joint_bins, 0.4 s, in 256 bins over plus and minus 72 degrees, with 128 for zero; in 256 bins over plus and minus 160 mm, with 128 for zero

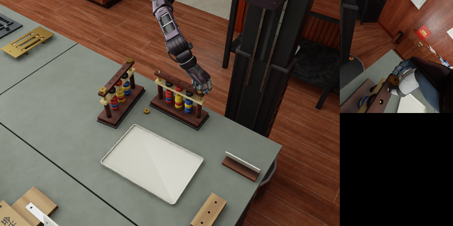R joints 28 48 -64 109 75 -54 -53, 326 -86 195, 0 -1 -100, -11 99 -1, 29, tips 13 19 104, 20 60 105, 5 60 106, -8 34 55, -18 32 50. Torso joints 921. Base. Camera 1102 362 1061, -52 -41 -75, -60 80 -1

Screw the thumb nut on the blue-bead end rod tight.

161 111 96 106 155 96 62 65 128 131 128 128 124 128 128 124 128 128 128 128 128 129 128 128 128 128 128
